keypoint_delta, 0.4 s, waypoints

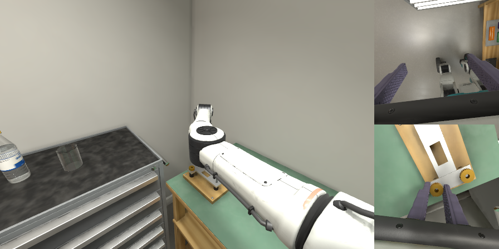R 73 486 616, 0 100 0, -100 0 -10, 27. L -343 242 64, 0 100 0, 77 0 64, 128. Base. Head -40 25. Camera 561, 0 42 91, 100 0 0

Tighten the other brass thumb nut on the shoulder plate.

R500501500514500508486500492 L500500500 B500500500
